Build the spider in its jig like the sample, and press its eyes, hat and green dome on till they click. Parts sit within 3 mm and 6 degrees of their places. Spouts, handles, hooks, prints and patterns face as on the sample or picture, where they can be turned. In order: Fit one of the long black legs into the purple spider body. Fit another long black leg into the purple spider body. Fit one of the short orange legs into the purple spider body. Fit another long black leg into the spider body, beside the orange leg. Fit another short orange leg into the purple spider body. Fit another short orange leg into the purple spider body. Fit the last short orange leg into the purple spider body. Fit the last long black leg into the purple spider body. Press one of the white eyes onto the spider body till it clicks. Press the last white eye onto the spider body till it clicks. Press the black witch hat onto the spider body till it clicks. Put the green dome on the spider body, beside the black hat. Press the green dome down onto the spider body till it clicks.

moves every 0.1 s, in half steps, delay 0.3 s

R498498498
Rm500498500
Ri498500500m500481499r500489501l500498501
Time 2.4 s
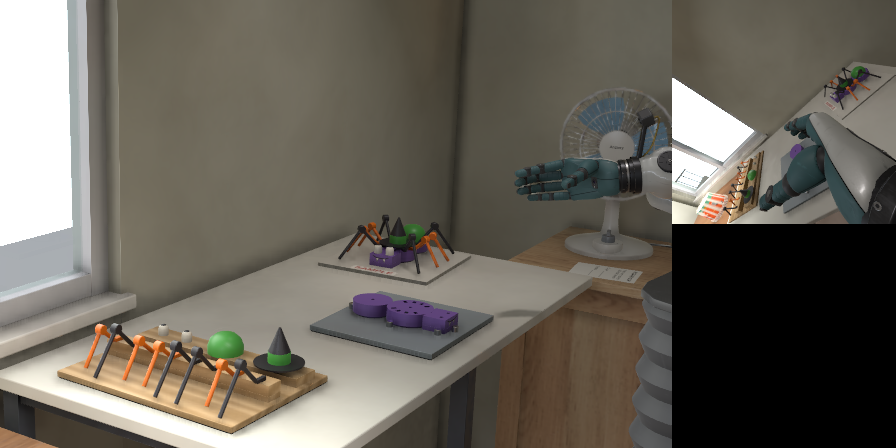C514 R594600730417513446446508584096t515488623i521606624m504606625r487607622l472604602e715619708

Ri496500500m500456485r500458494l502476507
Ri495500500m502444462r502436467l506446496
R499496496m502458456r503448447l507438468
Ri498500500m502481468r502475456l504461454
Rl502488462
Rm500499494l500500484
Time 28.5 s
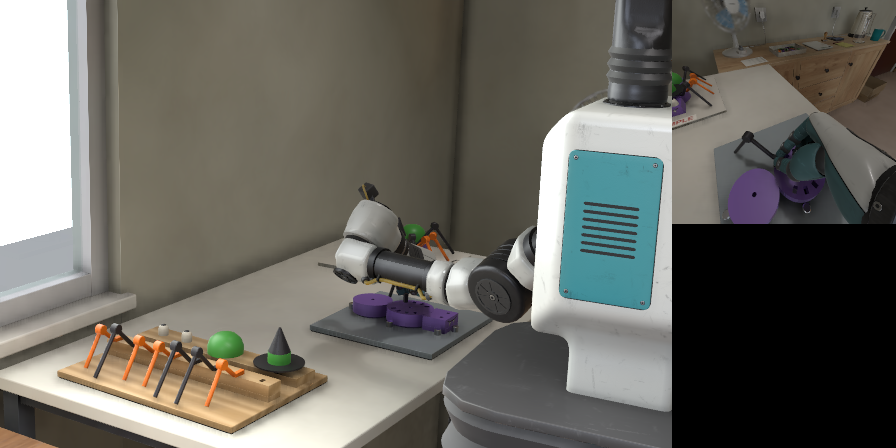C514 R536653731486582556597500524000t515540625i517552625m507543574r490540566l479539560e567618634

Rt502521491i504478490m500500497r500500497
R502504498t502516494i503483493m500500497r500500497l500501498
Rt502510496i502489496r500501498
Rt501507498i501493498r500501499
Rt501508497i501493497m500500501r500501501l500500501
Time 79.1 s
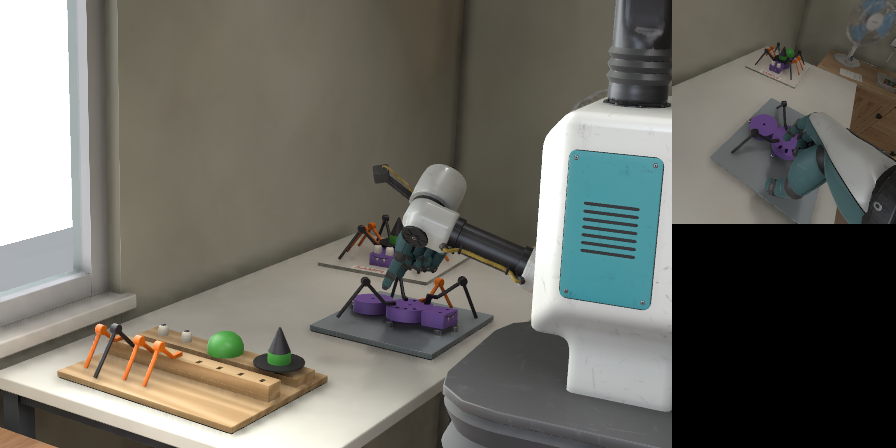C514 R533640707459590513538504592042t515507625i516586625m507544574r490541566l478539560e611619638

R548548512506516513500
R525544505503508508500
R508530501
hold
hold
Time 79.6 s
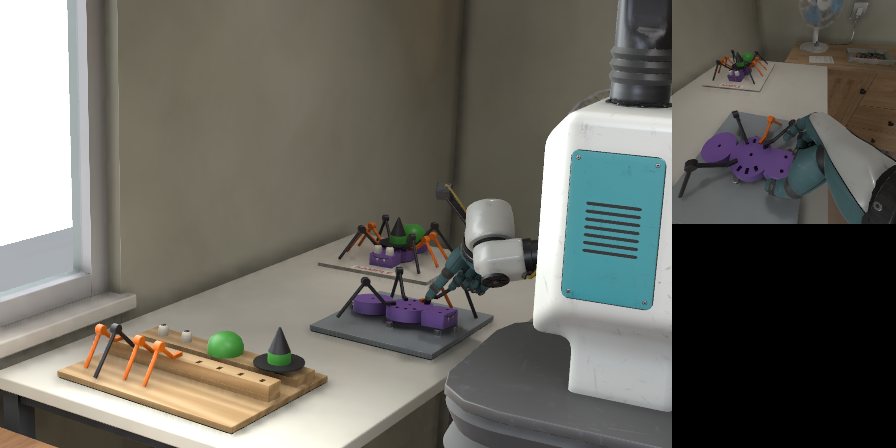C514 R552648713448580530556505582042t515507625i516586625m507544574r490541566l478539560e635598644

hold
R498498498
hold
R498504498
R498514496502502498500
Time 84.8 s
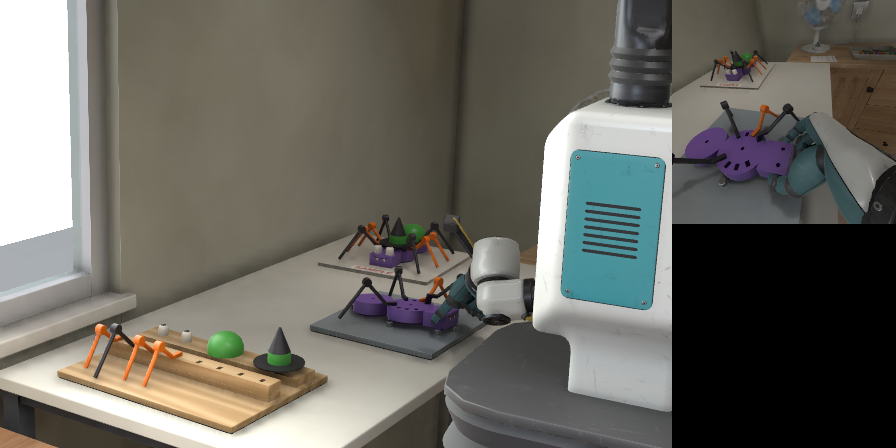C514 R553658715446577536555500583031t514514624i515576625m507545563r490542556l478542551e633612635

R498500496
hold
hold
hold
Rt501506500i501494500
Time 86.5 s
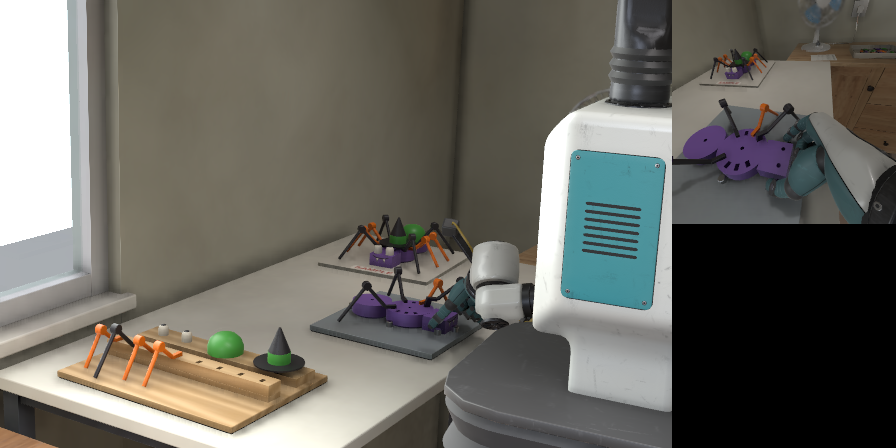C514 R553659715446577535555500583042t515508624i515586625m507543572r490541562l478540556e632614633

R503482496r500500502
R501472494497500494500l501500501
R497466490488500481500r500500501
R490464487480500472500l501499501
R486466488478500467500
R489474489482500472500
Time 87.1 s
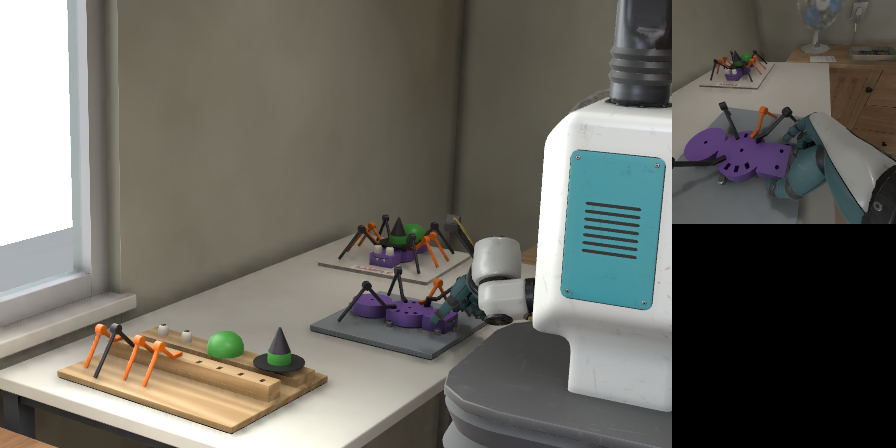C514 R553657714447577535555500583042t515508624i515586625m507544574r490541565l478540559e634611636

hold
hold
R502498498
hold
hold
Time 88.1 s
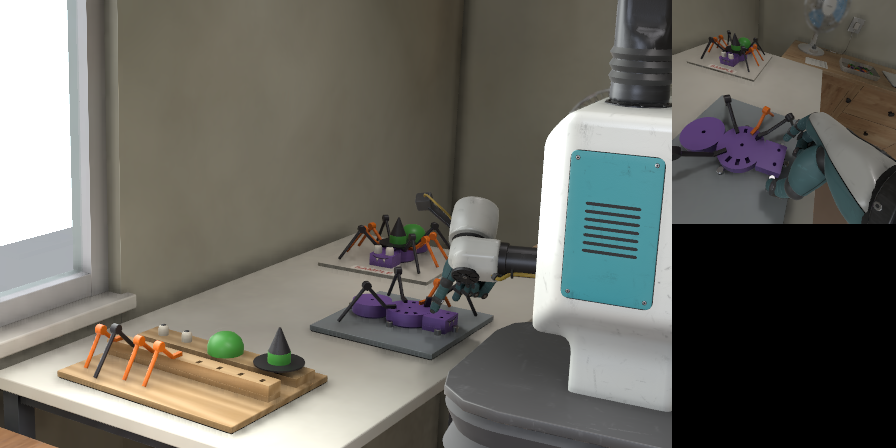C514 R552651711466591523555500583042t515508624i515586625m507544574r490540566l479539560e626612640

R506450529486462457500t500509500i500494500
R506470531490460453500t500509500i500494500
R506488528494460454500t501502499i501495499
R503492526498460454500t501505499i501489498m500500498r500500498l500500498
R505496522503462457500t500501500i500498500m499500501r500500501l501500500
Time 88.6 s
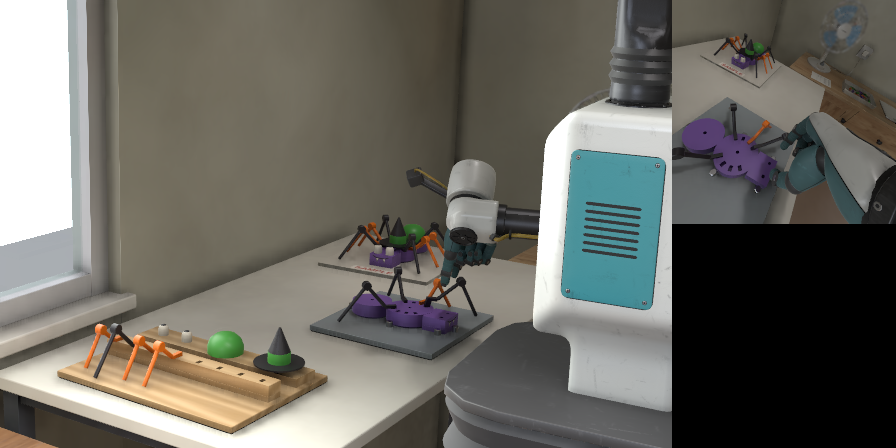C514 R554639715482598512539496592017t514523625i515568626m507543574r490540566l479539560e625601648

R505498520507464459500t500505499i500497499m499500500r500500499l500500499
R506500517509466462500t500499500i500503500m500500501r500500501l500500501
R506500515510468466500t500500501i500503500m500500501
R506498513510470470500t500499501i499504501
R506500511511474472500
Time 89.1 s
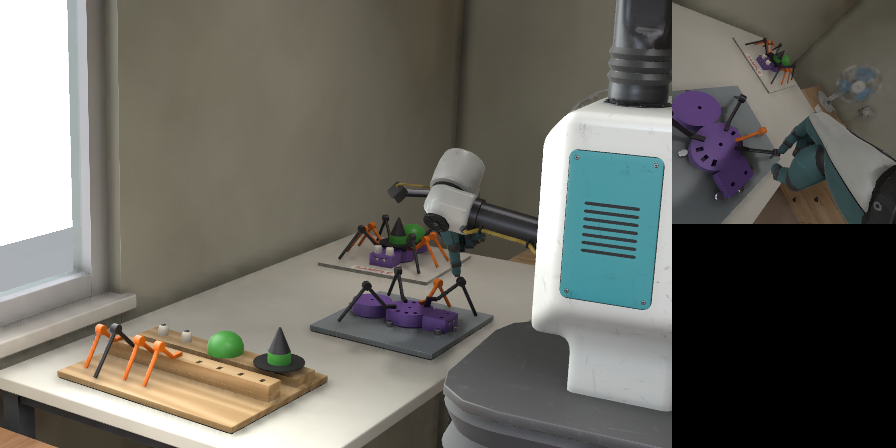C514 R557638722517598510504489599008t515529624i516561625m506543574r490540566l479539559e612610646

R503508510509480479500
R502516504506486487500
R502512500
hold
hold
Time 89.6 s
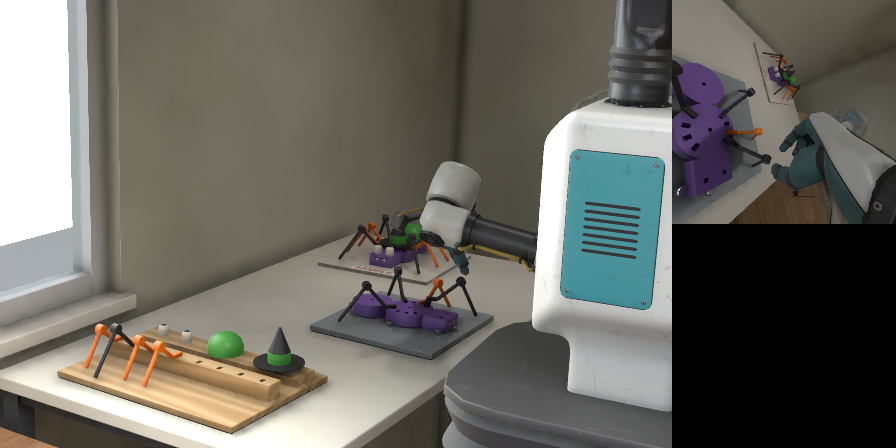C514 R559639727537590524477484596010t515529625i515564625m506543575r490540566l478539560e610614643

hold
R500506498
R500516498
R500522498
R500518498
R500510498
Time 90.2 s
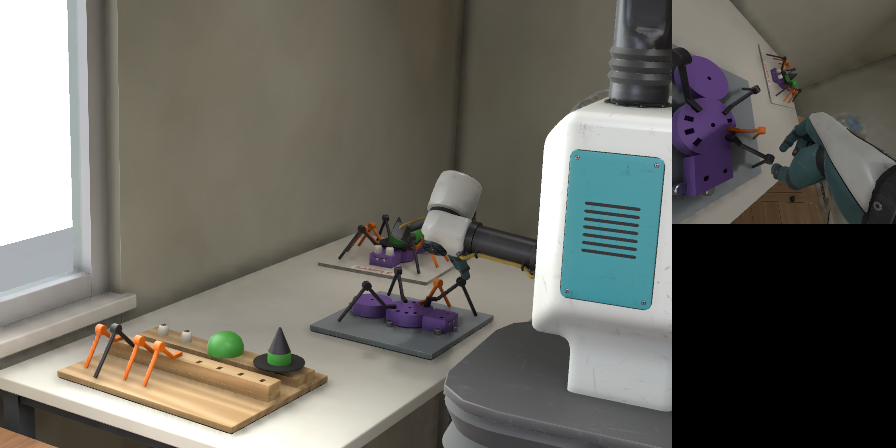C514 R559641727538588526473483595010t515529625i515564625m506543575r490540566l478539560e611615642

hold
hold
hold
hold
hold
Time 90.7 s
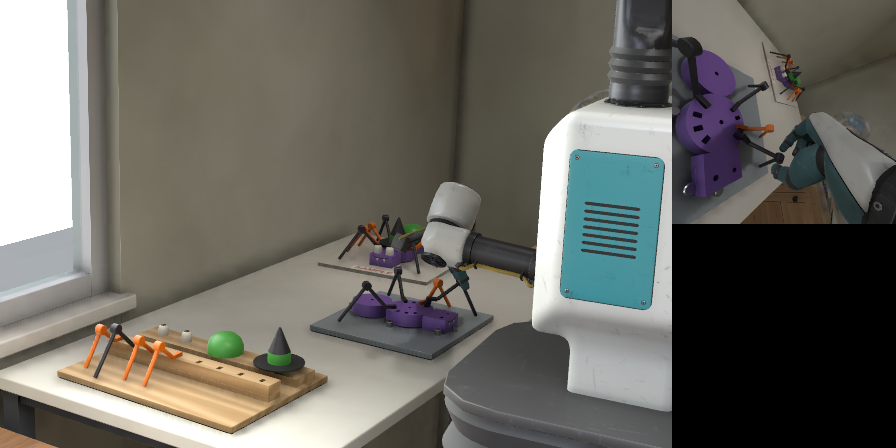C514 R559646727538589526473483595010t515529625i515564625m506543575r490540566l478539560e610617641

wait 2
Rt500506500i501495500
hold
R500498498t500506500
Rt500505500i500495500
Rt500505500
R500496498t500503499i500497499m500500499
Rt501507497i501494497m500500498r500500498l501500499
R500496498500500498500t501511496i502489496m500500497r500500497l501500497
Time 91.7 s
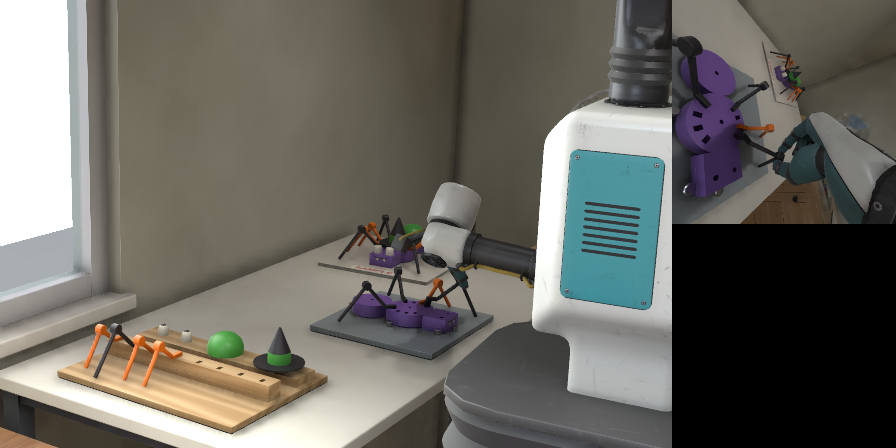C514 R560646727538589526473483595001t515535625i516560626m506543575r490540566l478539560e610617641

R498496500497500494500t501511496m500500497
R494494501495502491500m500500497r500500497l501500497
R492492501492504487500m500500497r500500497l501500497
R490490501490504485500m500500497
R490490501490502485500m500500497r500500497l500500498
R490492501492502487500m500500497l500500498
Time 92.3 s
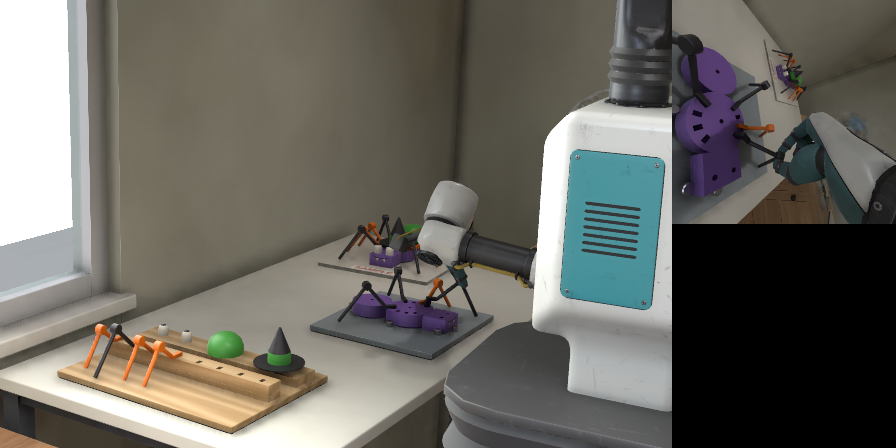C514 R559646728541588524473486595000t515536624i516558625m506544571r490540563l479539557e607618641

R492494501492502487500
R492492501493502489500m500500497r500501498l500501498
R494494499495502493500
hold
Rm500501498r500501499l500501499
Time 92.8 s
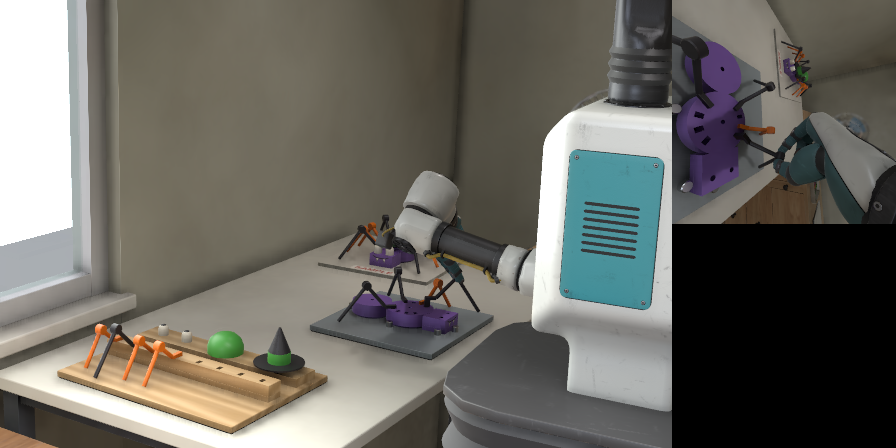C514 R557644728553584516475497597000t515536624i516558625m506544567r490540559l479539553e594619641

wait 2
R500496498m500500499r499501499l500501499
hold
R500498498502500500500
R501498496504498499500
R501500496504498501500
R503500496504498501500
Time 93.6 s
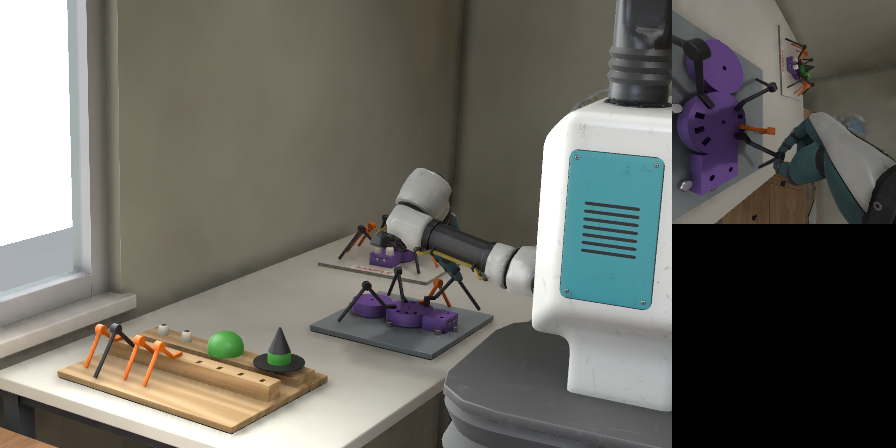C514 R557644729555582514476500597000t515536624i516559625m506545563r490542556l478542551e590618641

R501500496504500501500
R501498496504500501500
hold
hold
hold
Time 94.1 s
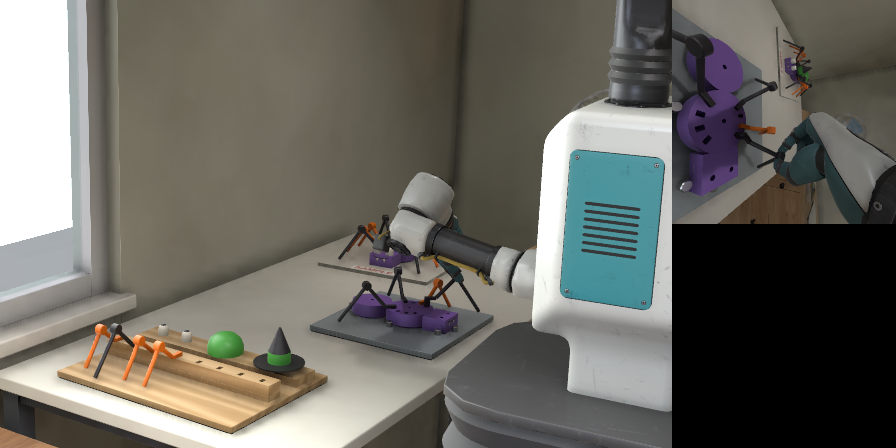C514 R557644728555582517475497597000t515537624i516559625m506545563r490542556l478542550e592619640

R500498498t501505498i501494498
R500500498t501500500i500499500
Rt500498500i500502500
R498498496t500496500i499504500
R489494495497498506500
R479492493496500513500
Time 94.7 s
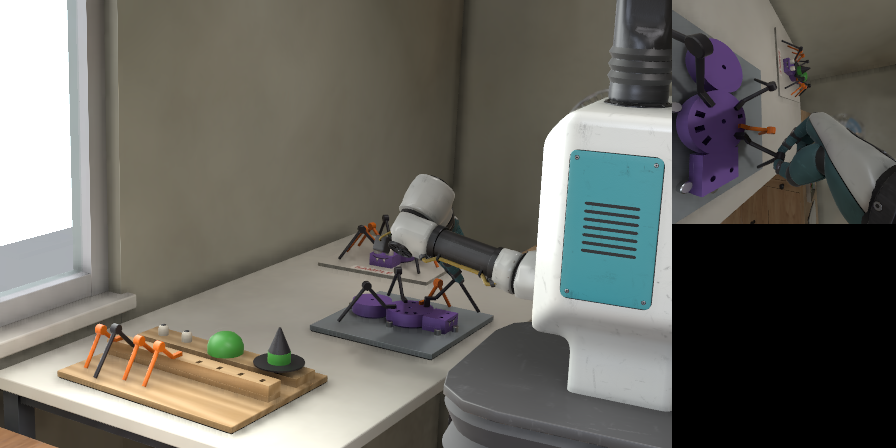C514 R557645728554582518475495597001t514536624i516559625m506545563r490542556l478542550e593619640

R475490493494500517500t500498500m500499505r500500503l500498504
R477492493492500515500t501498500i500501500m500499504r500499504l500499503
R485492496495500511500m500499508r500498507l501498506
Rm500500505l501499503
Rr500499504l500500502
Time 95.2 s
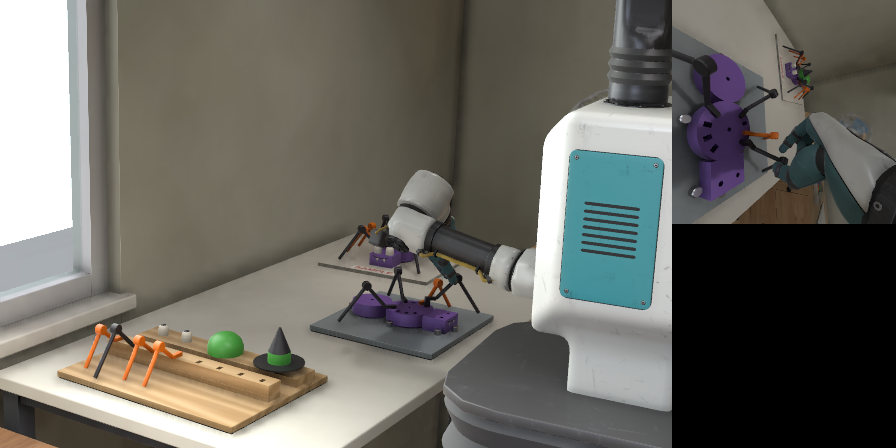C514 R553645728548586516475496597007t514532624i515563625m506545564r490542557l478541551e592619640

Rm500500502l500500502
Rm500500502r500500502
Rm500500502r500500502
R499498496t500504501i501495500m500500503l501500502
R491500495497500504500
R483502492495500511500t500504500i500495500
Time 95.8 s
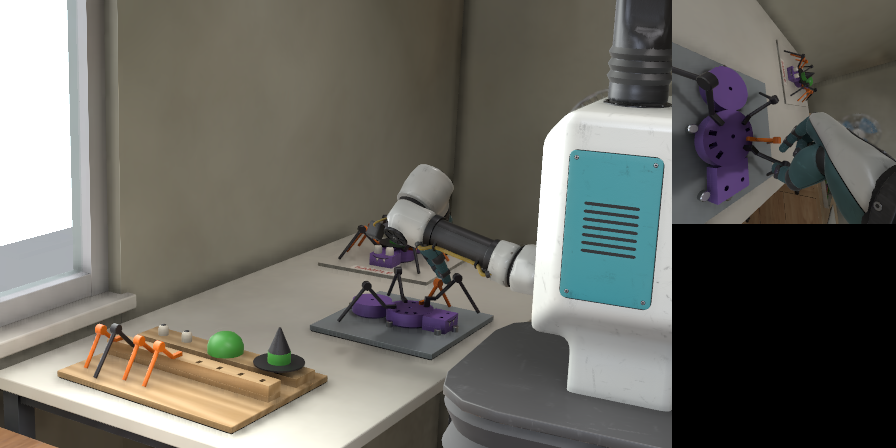C514 R551644727544589514475497597008t515530624i515564626m507543572r490540565l478539558e592618641

R479502493496500513500t500506500i500495500
R481506492496500513500t500506500i500495500
R483510492495500511500i501494500
R487514494495500509500t500506500i501494500
R491518495497500506500t500506498i501494498m500500499
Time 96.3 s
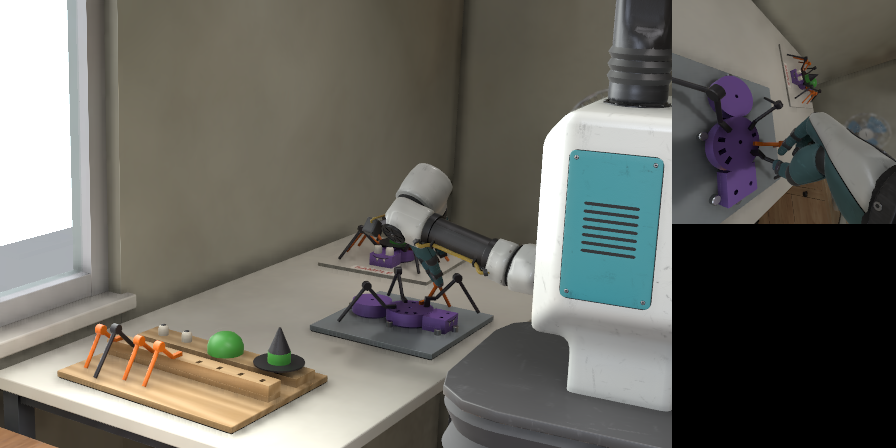C514 R548646726538592511475499597000t515536625i516557626m507543575r490540566l479539559e591618641

R498518496t501519493i503481492m500500497r500501498l500500498
R499512496t502523490i504478490r500500497
Rt500503499i499501500m500500497l501500497
Rt500502500i498503501m500500498r500500498l500500498
Rt501506498i500497499l500500499
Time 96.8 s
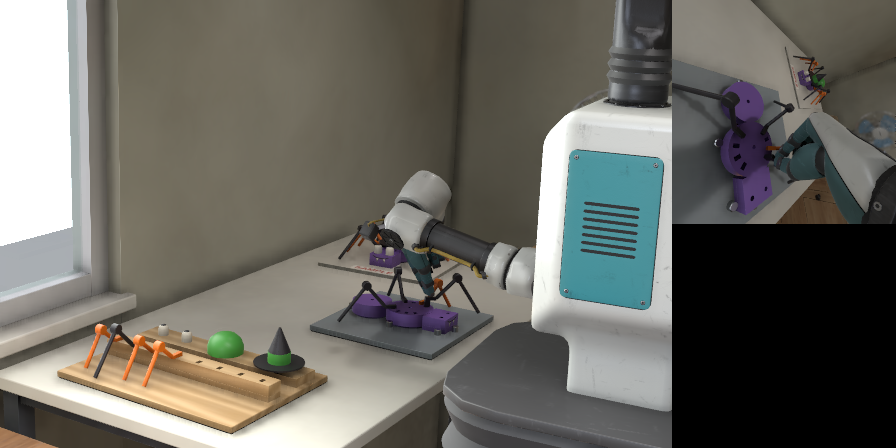C514 R545650726533594508475500597000t515540625i518550625m507543574r490540566l479539559e590619640

Rm500500499r500501499
R502496498m500500499r500501499l501500499
R502498500i501495498m500500498r500501499
R502502500r500501499
R500506498t501505498r500500499
R499508496i501496499r500500499
R499512496t502517493i503483493
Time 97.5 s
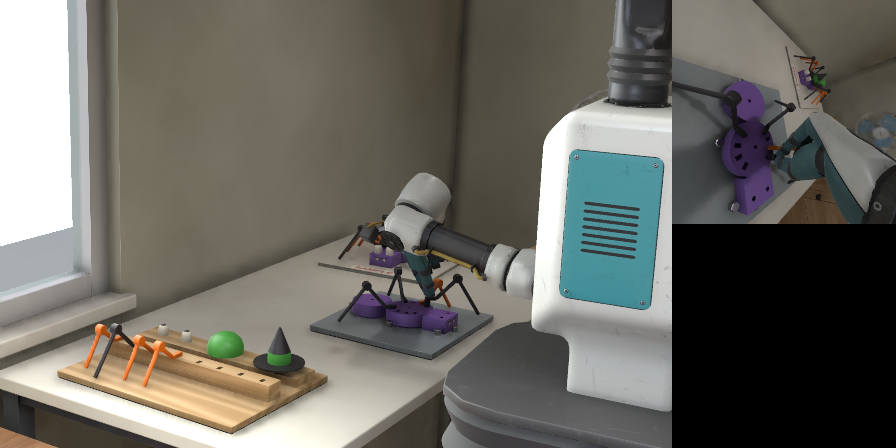C514 R545651726533594508475500597000t514541624i517552626m507544569r490541562l479540556e590619640

R501516496t505531485i507469483m500500499r500500499l500501499
R501518496t507540477i509460474m500501498r500501498l500501498
R501518496m500500497r500501497
Rt509539478i509461473m500500497l500501498
Ri509462474m500500497r500501497l500501498
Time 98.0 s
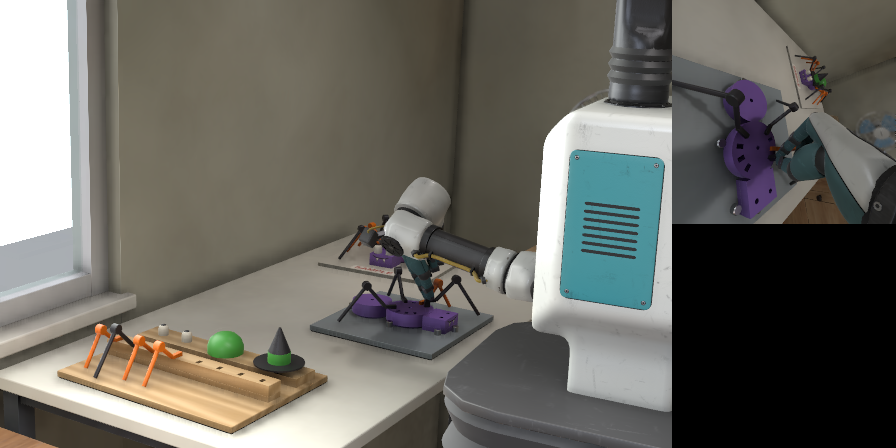C514 R545653726533594509475499597000t513543623i517551625m507543568r490541561l479540555e590620640

Rt511529483m500500498
Ri507470478m500500498
Rl500500499
hold
hold
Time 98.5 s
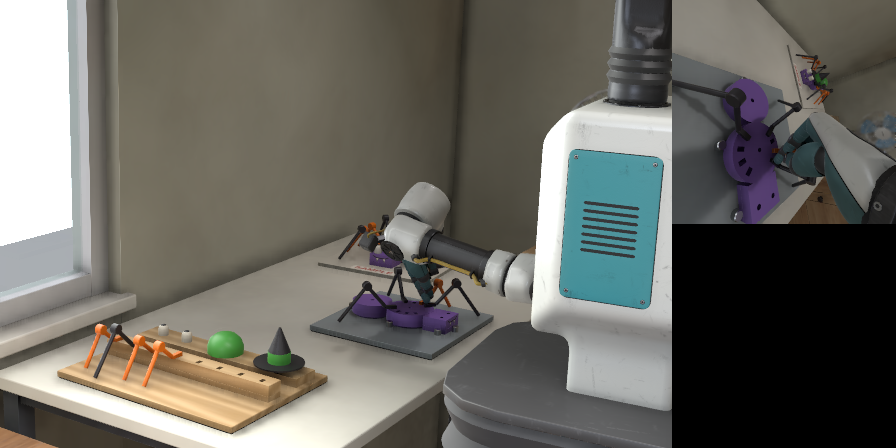C514 R545655727533594509475499597000t508555619i518541622m507546565r490542557l478542552e590620639

R503506490r499501499
Rt511523487i506474482m500500498r499501498l500501499
Rt509515494i505481488l500501498
Rt507507499i503489493m500501498r500501498
Rt506500502i502497496m500500498r500501498l500501498
Rt506493504i501503499l500501500
Ri502502499m500497500r500499502l501499502
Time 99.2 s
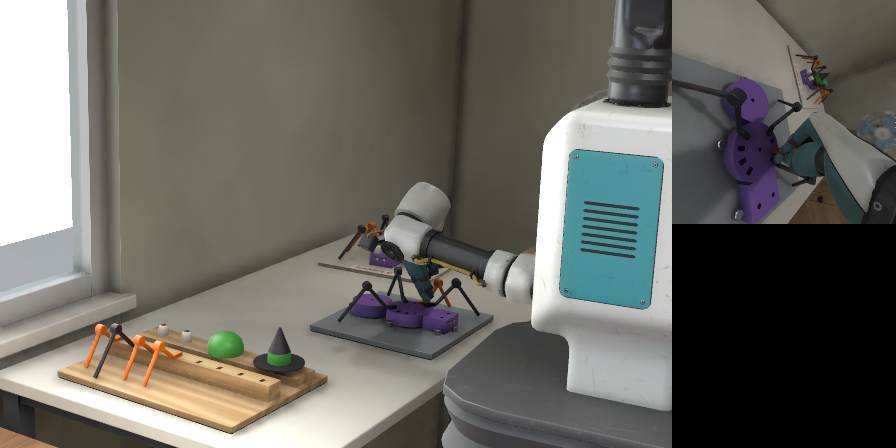C514 R545655727533594510475499597000t508554620i518543622m506548564r490543555l478542550e590620639

Ri500501500m500495501r500499504l501498504
R499504492t504496502i501500500m500497500r500499502l501499502
R499492492t503493503i500503501m500499501r500499502l500499501
R499476490t503486503i500510502m500499504r500497504l501497503
R488450483498498502500t502479503i499517502m500496507r500499505l501498504
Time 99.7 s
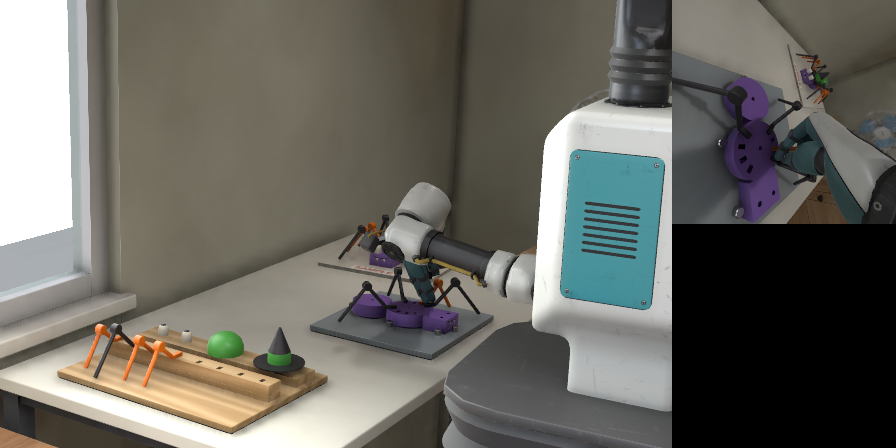C514 R545655726533594509475499597000t509551623i520546622m506547565r490543556l478542551e590620639

R473430475499494506500t502480502i499518502m500498505r500499504l501499507
R444430461496488513500t502488500i499511501m500499505
R418446444492484519500t502496500i499504501m500500503r500500502
R400466432491480523500t502499500i498501501r500500502l500500502
R396482427491480525500r500500502
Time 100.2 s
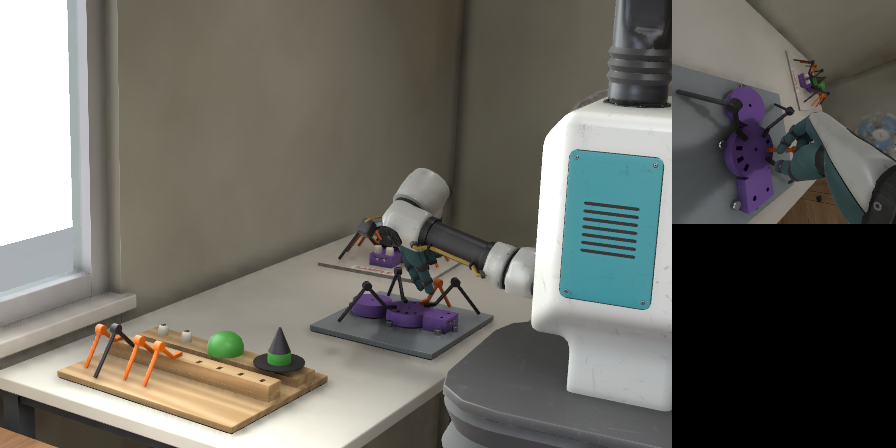C514 R542647724531595509474499596004t511533626i520561624m506544571r490541561l479539556e590619640

R396490427489480526500i498499500r500500502
R396496427489480524500t501501499r500500502
R394496427487480524500i499499500
R396496429487480524500
R396496429487480524500t501500500i498499501
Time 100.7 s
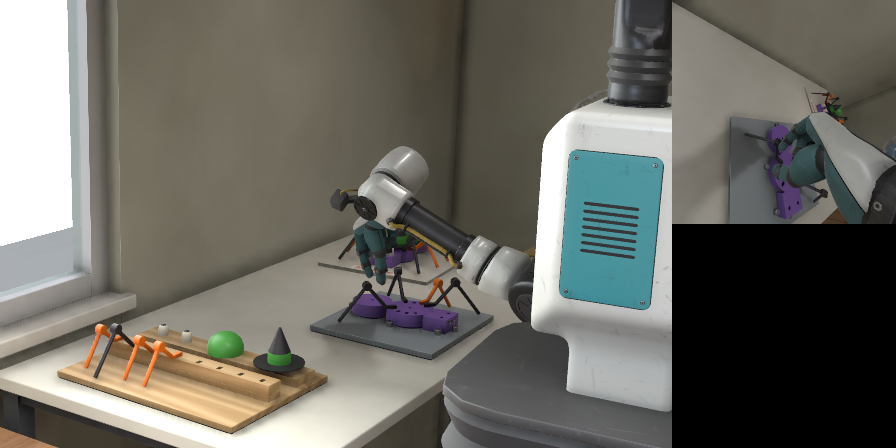C514 R518640708511599505459500591010t513529626i517565625m506544574r490541564l478539560e580622635

R396498429485478522500t501500500i499499501
R394496429485478522500
R396498431485480522500
R396498429482480520500
R396496429482480520500
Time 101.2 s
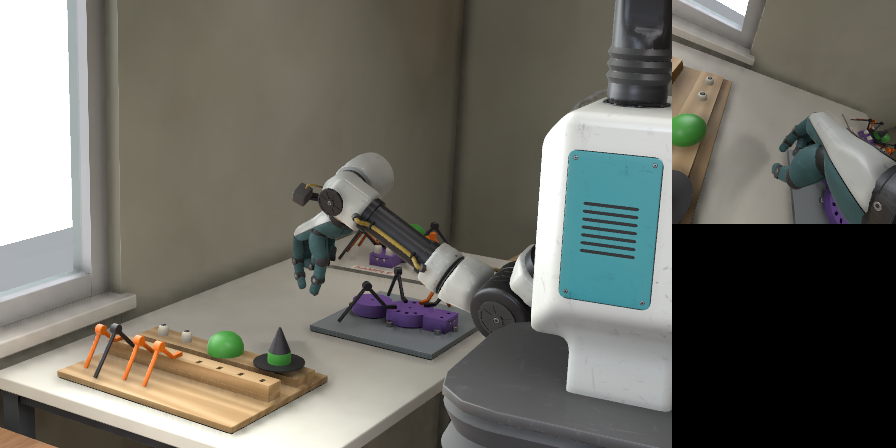C514 R490640689491599493443500582009t514530625i515564626m506544574r490541566l478539560e565624626

R394496429482480520500
R394498429482480518500
R396498431482480518500
R394498431480480519500
R403498436480482517500
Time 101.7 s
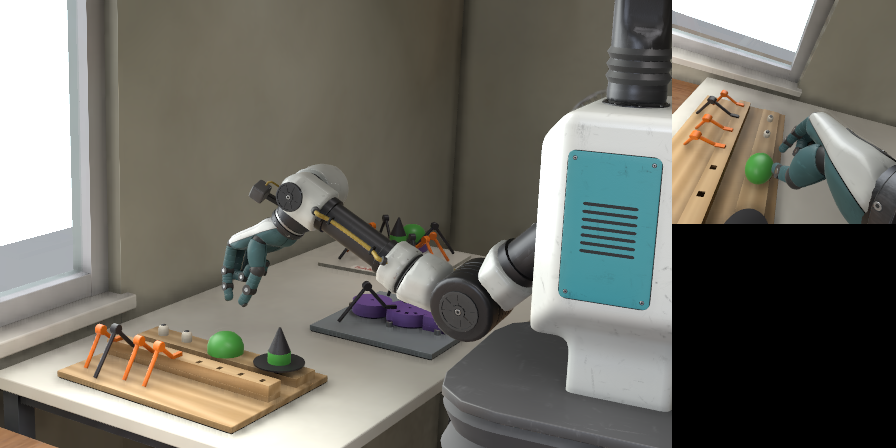C514 R462640671476594476429500570008t515530625i515563626m506544574r490541566l478539560e550620618

R412498441482484514500
R436506456487488510500
R460512473493492505500
R484512488
R497504494500500502500
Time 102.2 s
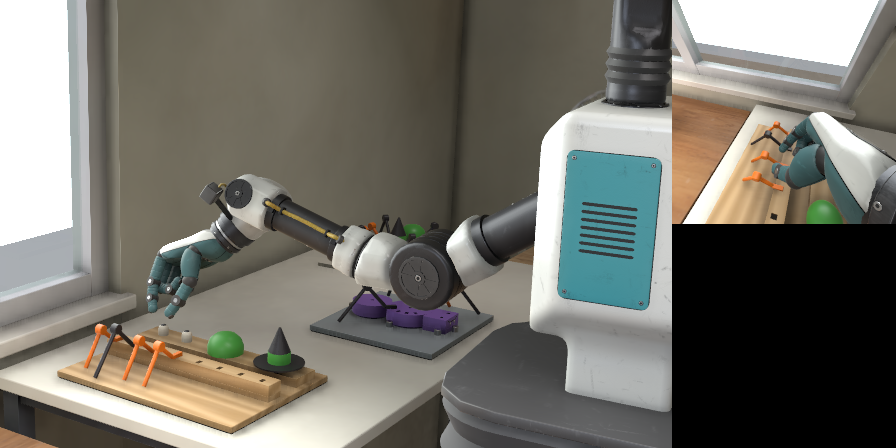C514 R436640654470584456418500557008t515530625i515563626m506544574r490541566l478539560e536607615

hold
hold
hold
R500512498
R500528498
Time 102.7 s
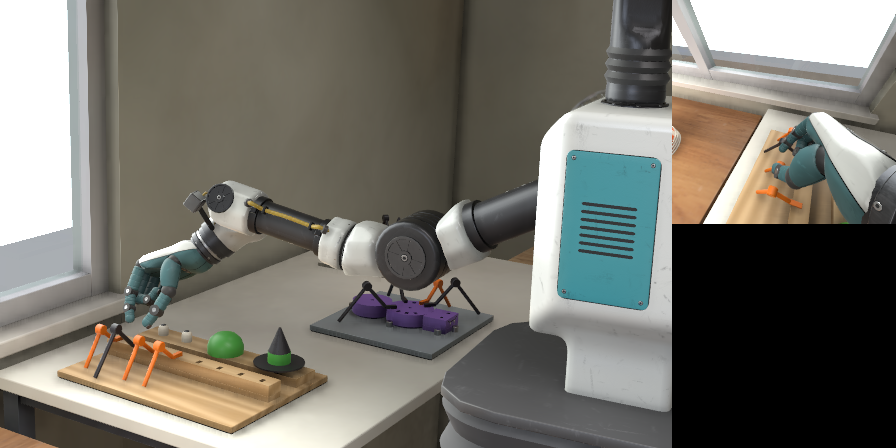C514 R431642651469582452416500554008t515530625i515563626m506544574r490541566l478539560e532602615

R502536498
R502530498
R504518498
hold
hold
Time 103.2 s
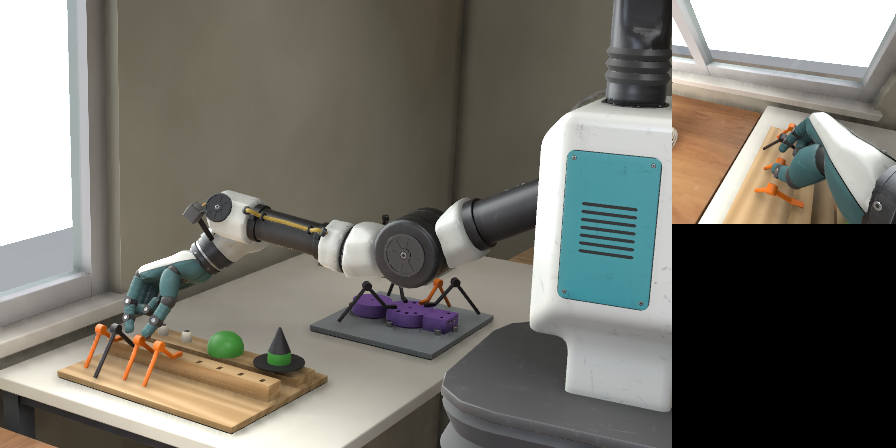C514 R430647651469582452416500554008t515530625i515563626m506544574r490541566l478539560e532601615

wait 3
R501496496
hold
hold
R503496496
hold
hold
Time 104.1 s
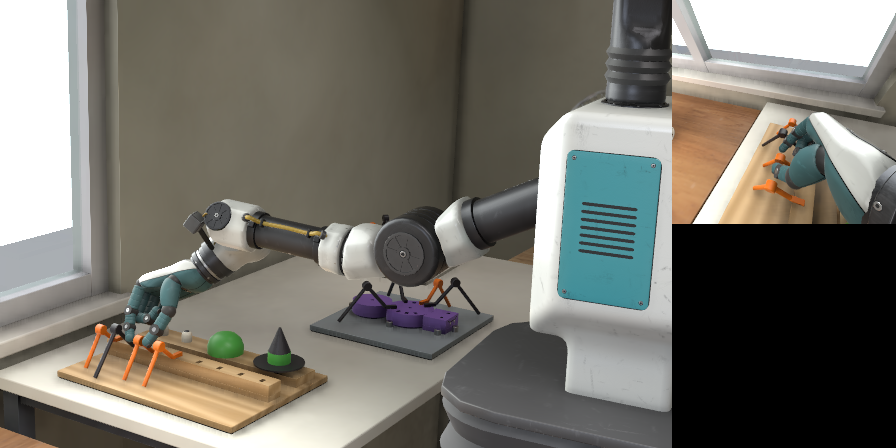C514 R431650651469582452416500554008t515530625i515563626m506544574r490541566l478539560e532601615

R502498498t500506500i500494500
hold
R502498498t500506500i500494500
Ri501495500
Rt501505498i501494498l501500499
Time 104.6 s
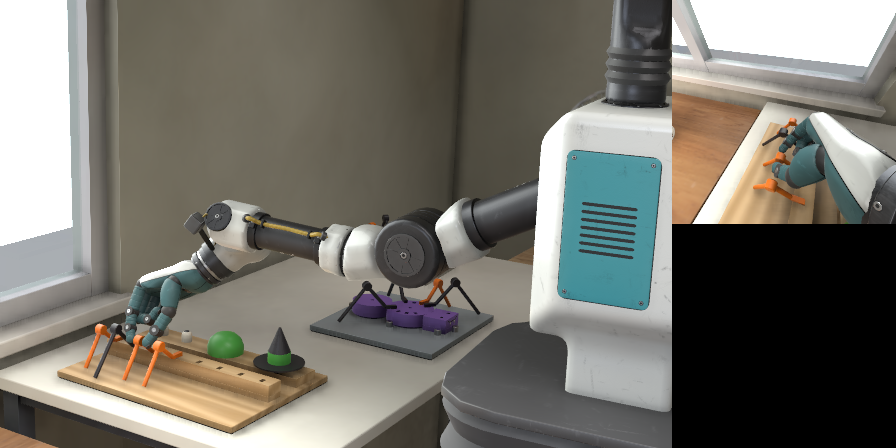C514 R431650651469582452416500554005t515532625i515561626m506544574r490541566l478539560e532601615

R501494496t501509497i502490496m500500498r500500498l501500498
R501482496t501513495i502488495m500500497r500500497l501500497
R503464496m500500497
R510448501m500500497r500500497l501500497
R521442507500498500500m500500497r500500497
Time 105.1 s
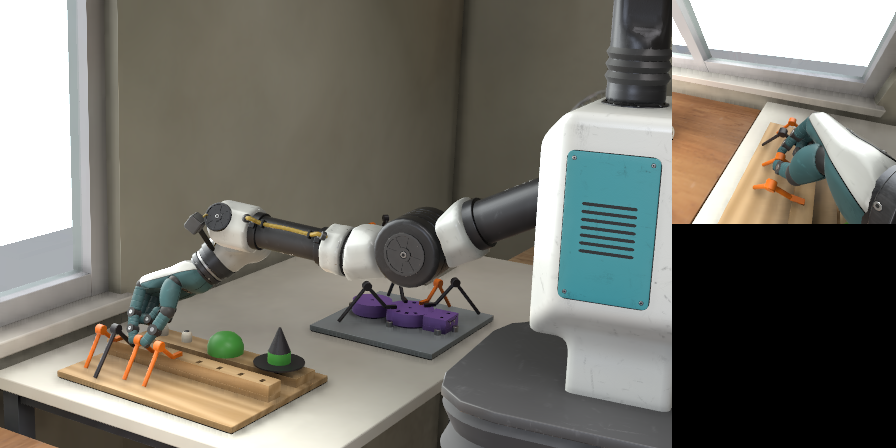C514 R431650651469582452416500554001t515535625i516557626m506544573r490541565l479539559e532601615

R550446526498494500500i502488496m500500497l500500498
R580456542498492500500m500500497r500500497l500500498
R604470555498490500500
R614482558500490502500t502512497m500500497r500501497l500501498
R617492559498490502500
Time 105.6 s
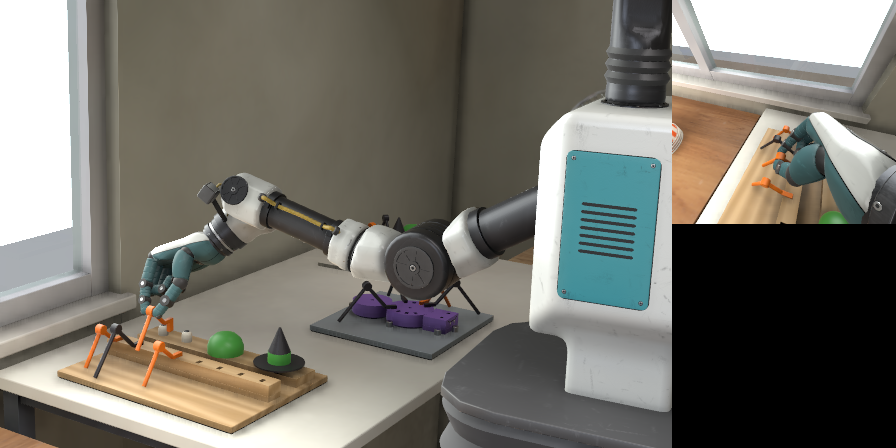C514 R437639654470582451415500553000t515536624i516557626m506544568r490540560l479539555e535606616

R615496560498490500500
R615498560498490500500t502512496m500500497r499501499l500501498
R614498558498490500500
R614496558498490500500
R615496560500488500500m500501499r500501499
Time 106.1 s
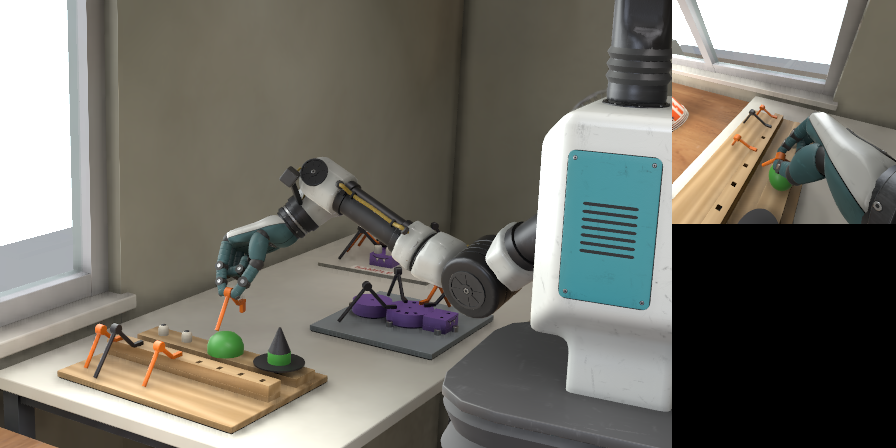C514 R466636670473581448411500546000t515536625i516557626m506544565r490541557l479540553e557615630

R615496560500488500500
R615496560498490500500
R613496560498490500500
R613496560498490500500
R612498558498490500500
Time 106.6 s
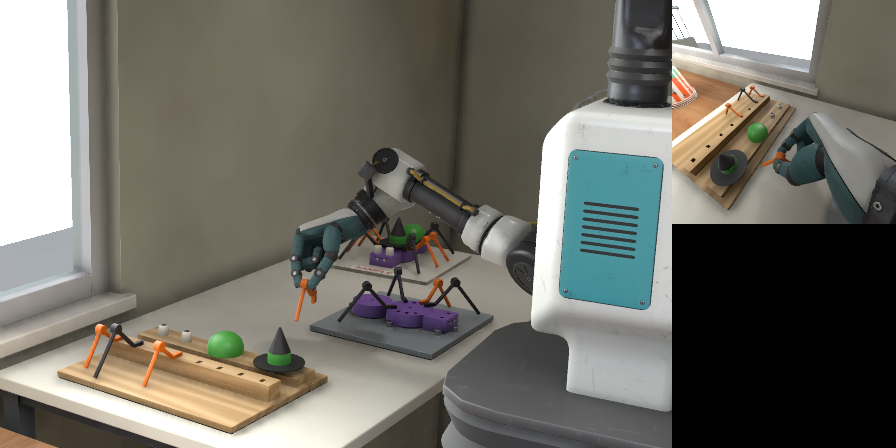C514 R495636685478581446407499537001t515536624i516558626m507545562r490542556l478541551e582612645

R612500558500492500500
R599512550500492500500
R582526542500492500500
R551534524
R523534507
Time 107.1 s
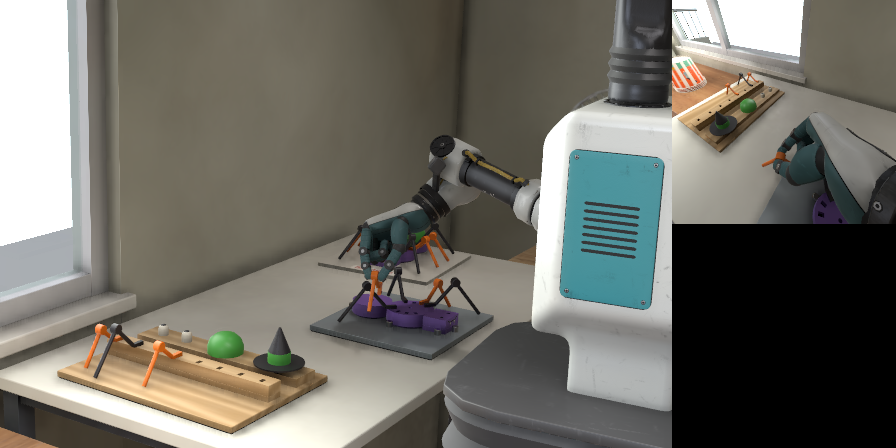C514 R524637701482580443405499530001t515536624i516557626m507545562r490542556l478541551e598600654

R508520497
hold
R501496496
hold
hold
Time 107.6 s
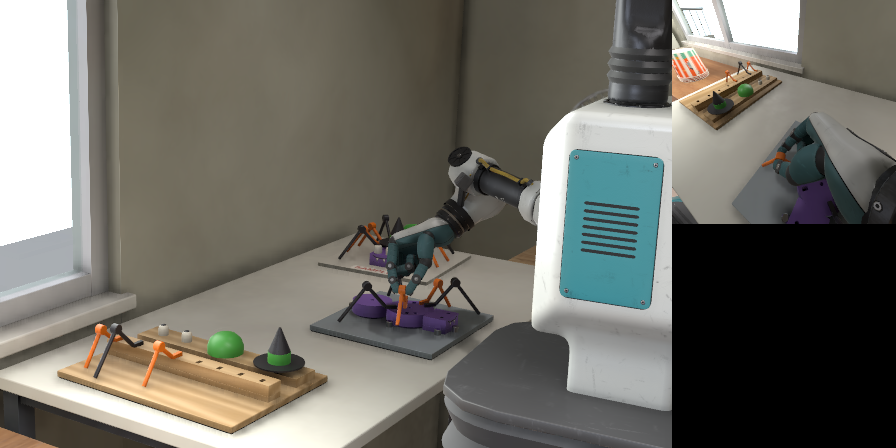C514 R533644706483580443404499527001t515536624i516558626m507545562r490542556l478541551e597598656

R501500496502504500500
R501502494502510500500
R503502494502510498500
R503502494
R501502496
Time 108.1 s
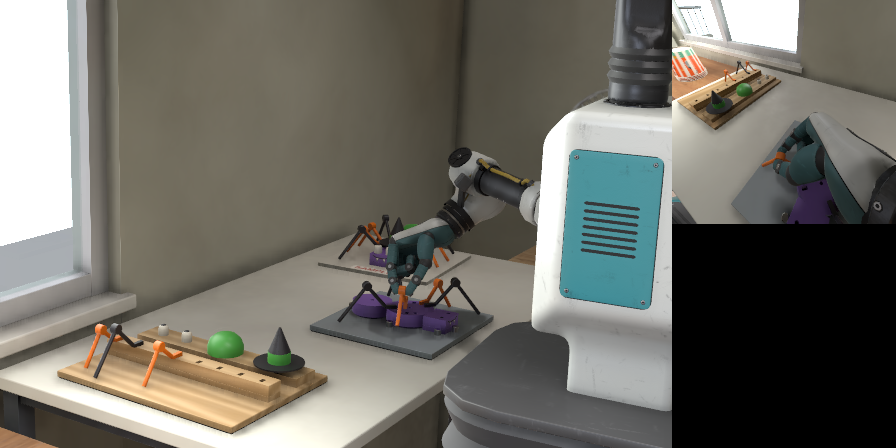C514 R533645706483581443404500529001t515536624i516558626m507545562r490542556l478541551e597598656

R499504496
R499502496
R499502496
R501502496
R501502496
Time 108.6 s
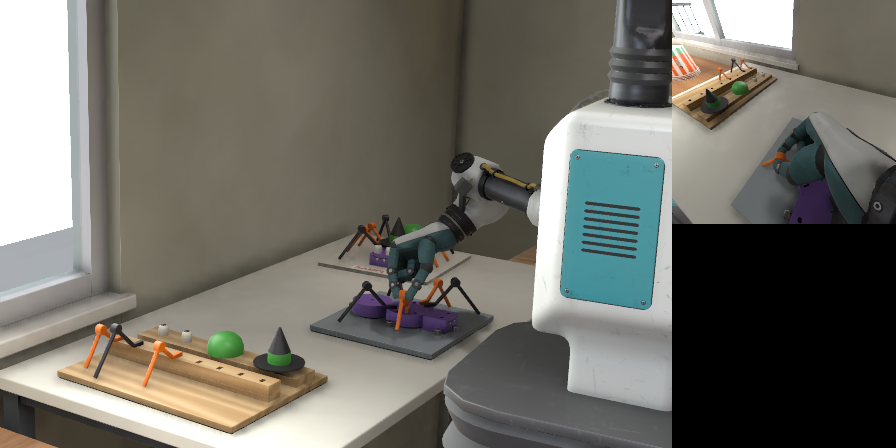C514 R533646706481581444405500532001t515536624i516558626m507545562r490542556l478541551e601599655

hold
hold
R502498498
hold
hold
R502498498t501506498i501494498
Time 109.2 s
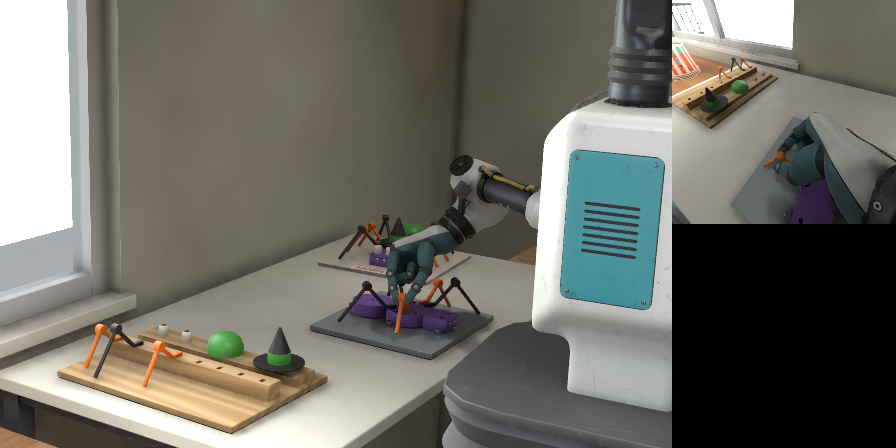C514 R533648706481581444405500532001t515536624i516557626m507545562r490542556l478541551e600599655

R502500498t499500500i500499500
Rt500498500i500502500
R502498498502500500500t499496500i499504500
R501492506508500499500t500495500i499506500m500500502r500499502l500499501
R504490514514498496500i499505500m500497504r500497503l500498505
R507488519517496494500t500498500m500497506r500498506
R507492519519496493500i500500499m500499508
